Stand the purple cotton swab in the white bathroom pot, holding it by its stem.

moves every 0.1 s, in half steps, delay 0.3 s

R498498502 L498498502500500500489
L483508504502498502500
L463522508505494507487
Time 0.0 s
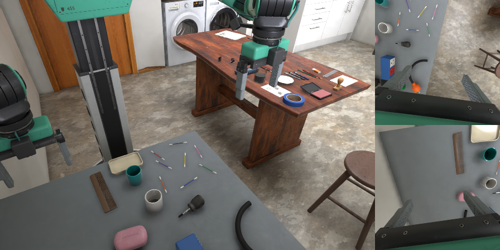C537 R417605344501600500584500554110e346585395 L545578390499600501584500554110e554540481

L438540513509490509500
L421554517513488512489
L411564518515486514500
L411568518514484516489
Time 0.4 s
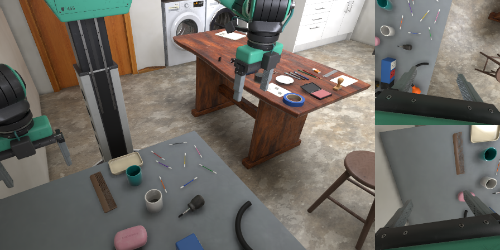C537 R416605344501600500584500554110e346585395 L538583391495600504582501557087e552544480

L413570518514484516500
L419572519514486516500
L421576517514486516500
L424580515514486516500
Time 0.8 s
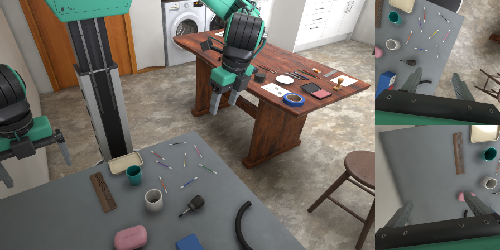C537 R416605344501600500584500554110e346585395 L520598395484598514575503566065e545554478

L430582514514484516500
L434584512514484516500e459538491
L440586513514486516500
L446590512515486514500
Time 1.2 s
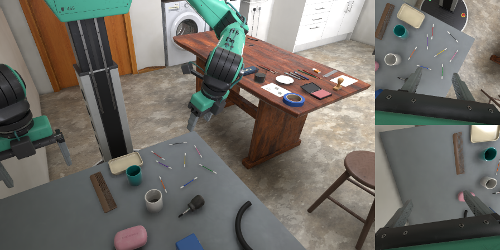C537 R416605344501600500584500554110e346585395 L504615398471593522567503574065e537564477

L452590511513486514500
L463584508511488511500
L475568505507490509500
L485550504503494506500
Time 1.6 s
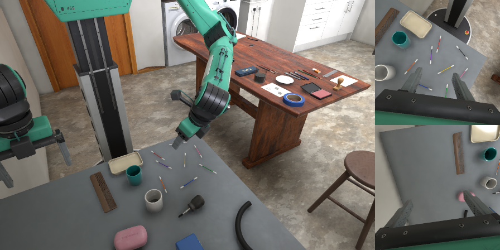C537 R416605344501600500584500554110e346585395 L492634400459586529558501581065e527572476

L494528503502498502500
hold
hold
hold
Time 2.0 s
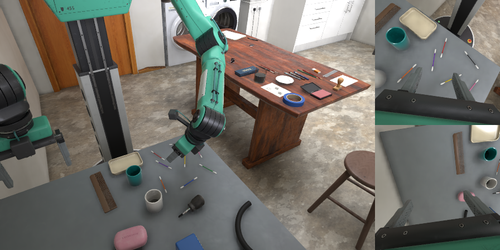C537 R416605344501600500584499554110e346585395 L488646401453583531554500584065e521576474

L500498502
hold
hold
L500496504
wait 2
L496500504500500500478
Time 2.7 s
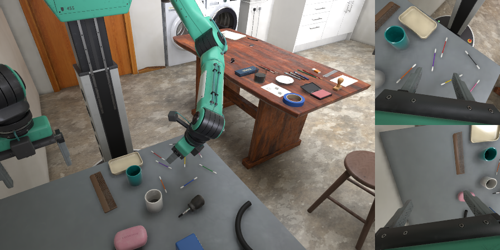C537 R416605344501600500584499554110e346585395 L488646401453583530555500584065e521576474

L479508508
L462518512500498500467
L454534515
L456548515
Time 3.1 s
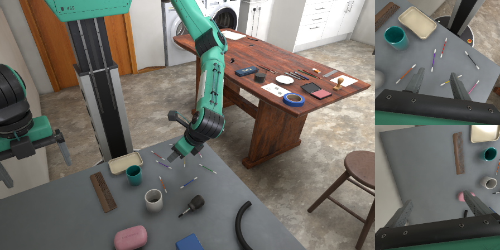C537 R416605344501600500584499554110e346585395 L486646401453583530554500584043e521576474

L469550510500500502500
L483544506
L496532504
L498520504
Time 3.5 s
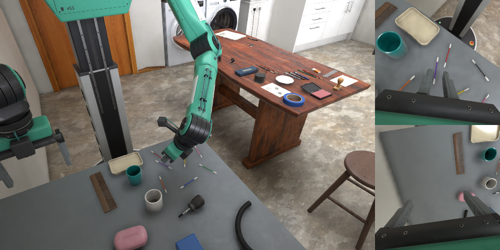C537 R416605344501600500584499554110e346585395 L478655404453583530554500584022e515580475

L500508502
hold
hold
hold
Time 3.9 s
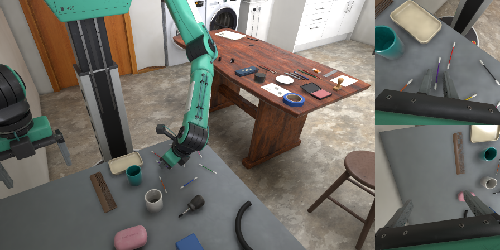C537 R416605344501600500584499554110e346585395 L477661404452583530554500584022e513581474

L500500502
L500504502
L500506502
L500506502
L500498502
hold
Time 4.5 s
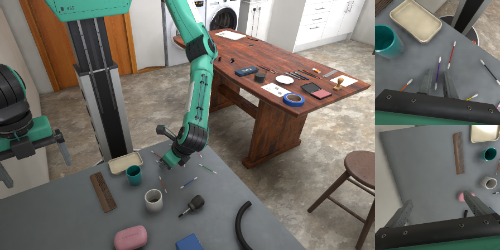C537 R416605344501600500584499554110e346585395 L477661404452583530554500584022e512581474

hold
hold
hold
hold
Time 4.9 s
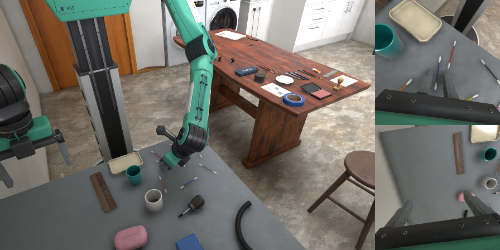C537 R416605344501600500584499554110e346585395 L477661404452583530554500584022e512581474

L500498502500500500478
hold
L500498502
hold
hold
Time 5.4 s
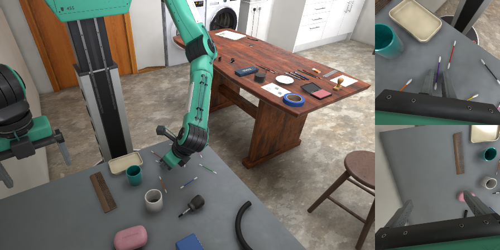C537 R416605344501600500584499554110e346585395 L477661404452583530554500584002e512581474

hold
L500482500492504497500
L498466496487508492500
L499458494479514488500
L497458492475518487500
L497458488473520487500
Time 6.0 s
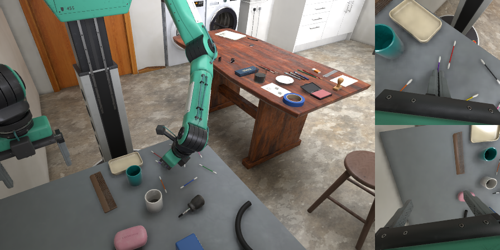C537 R416605344501600500584499554110e346585395 L477659404454584528555502583001e514581476

L498460484472520485500
L498460480472520485500
L497462477472518485500
L495466475472518485500
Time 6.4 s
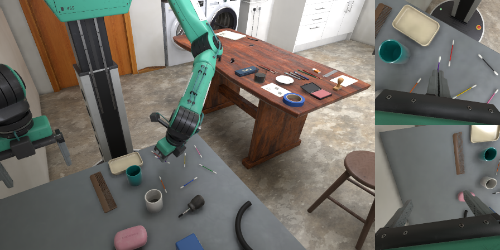C537 R416605344501600500584499554110e346585395 L477651401466592517566510574001e519579480

L497468471472520485500
L498470470474520485500
L496472467472520485500
L496476465472520485500
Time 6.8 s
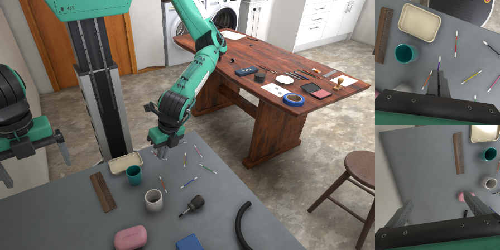C537 R416605344501600500584499554110e346585395 L476643396478598501577517561001e523578481

L496478463472520485500
L494478461471520487500e507490489
L494482461471520487500e507490489
L497484459472520485500
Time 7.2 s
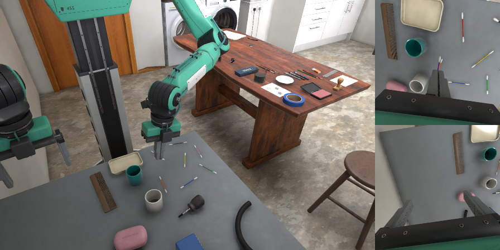C537 R416605344501600500584499554110e346585395 L475638388488598483587519545001e524576480

L495488459472520485500
L495490457472520485500
L497492457472520485500
L497494455470518484500
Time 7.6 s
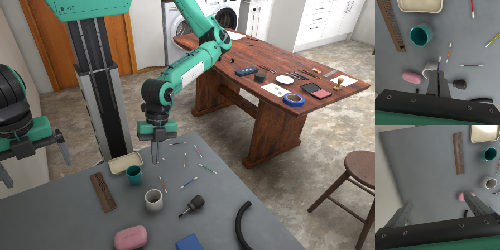C537 R416605344501600500584499554110e346585395 L474635379494593465595516527001e525575478

L497500455470518484500
L497504455472520485500
L497504457473520487500
L496504465477516489500
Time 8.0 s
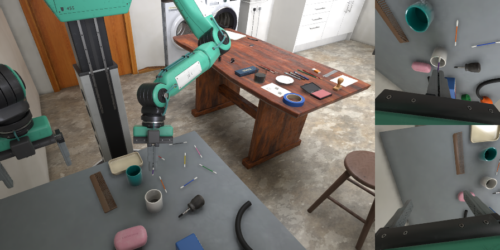C537 R416605344501600500584499554110e346585395 L473634369498584446599510511001e523576477

L497506477483510492500
L499502490491506495500
L500500500496502498500
hold
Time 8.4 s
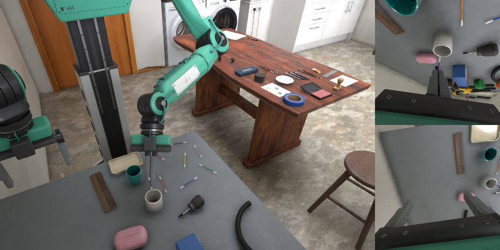C537 R416605344501600500584499554110e346585395 L472635361497574432600502497001e521577476

hold
L504512502
L505528505e496502498
L503544506e490506497
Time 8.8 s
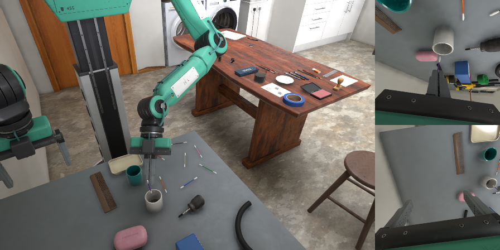C537 R416605344501600500584499554110e346585395 L472636360497572430600500495001e521577476

L504550504
L502550504
L500540502
L500528502
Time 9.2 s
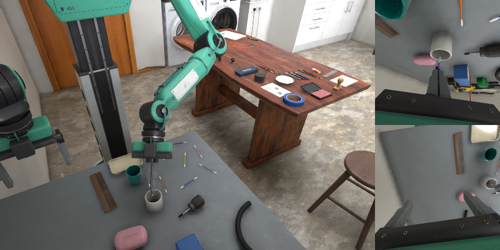C537 R416605344501600500584499554110e346585395 L473643360497572430600500495001e519579476

L500516504
L500504502
hold
hold
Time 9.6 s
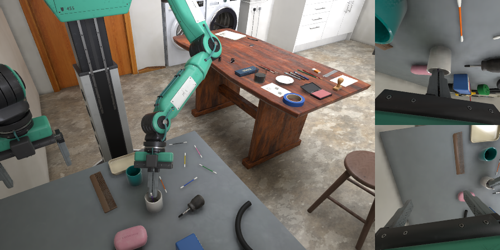C537 R416605344501600500584499554110e346585395 L473651360497572430600500495001e516580477

hold
L500498502500500500510
L500498502500500500508
hold
hold
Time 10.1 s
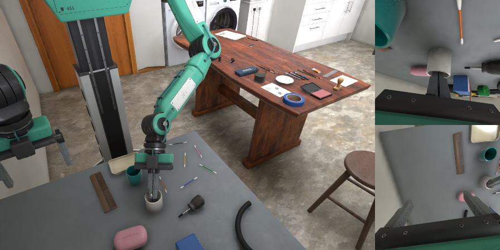C537 R416605344501600500584499554110e346585395 L473651360497572430600500495001e515581476

L501492506
L501484512
L501466522
L500444534
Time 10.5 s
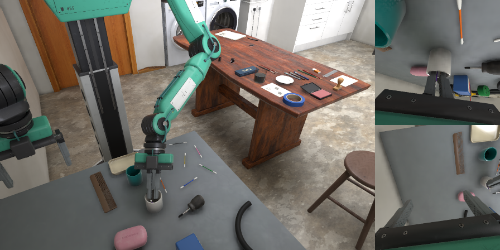C537 R416605344501600500584499554110e346585395 L473651360497572430600500495008e516580477

L502430538e541482525
L502426534
L503430527
L500440520
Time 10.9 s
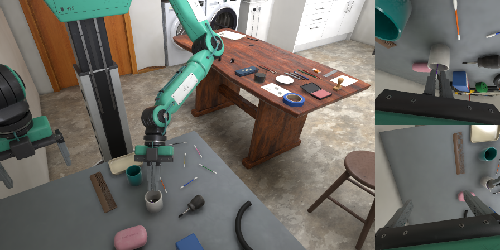C537 R416605344501600500584499554110e346585395 L473643365497572430600500495008e522579482

L498458514
hold
hold
hold
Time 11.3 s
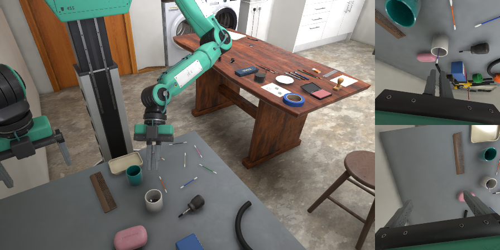C537 R416605344501600500584499554110e346585395 L474629370497572430600500495008e528576485

hold
L500498502
hold
hold
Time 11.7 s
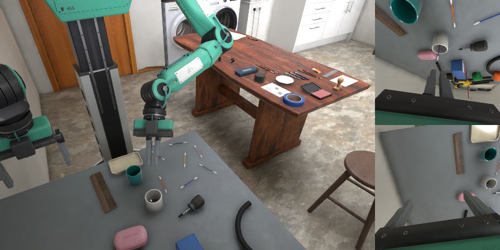C537 R416605344501600500584499554110e346585395 L474628371497572430600500495008e528576485

hold
hold
hold
hold
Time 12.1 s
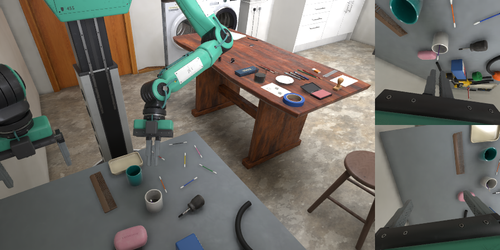C537 R416605344501600500584499554110e346585395 L474628371497572430600500495008e528576485

hold
hold
hold
hold
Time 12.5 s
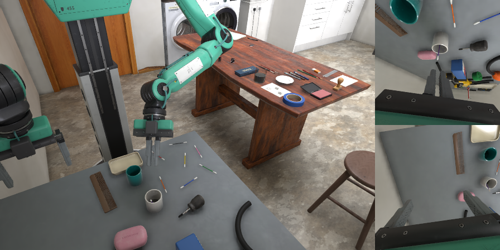C537 R416605344501600500584499554110e346585395 L474628371497572430600500495008e528576485

done
